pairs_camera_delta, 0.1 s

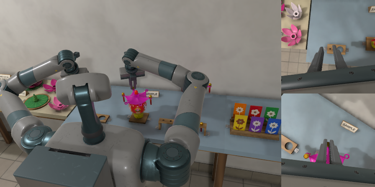R -43 -40 1419, 1 52 85, 99 -15 8, 8. L -313 -24 1354, 11 51 85, 99 -3 -11, 30. Base. Camera 928, -8 -83 -56

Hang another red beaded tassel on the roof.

R: position x=+0 y=-1 z=-1 grip=+22 | L: position x=+0 y=+0 z=+0 | base forward=+0 left=+0 turn_left=+0.0
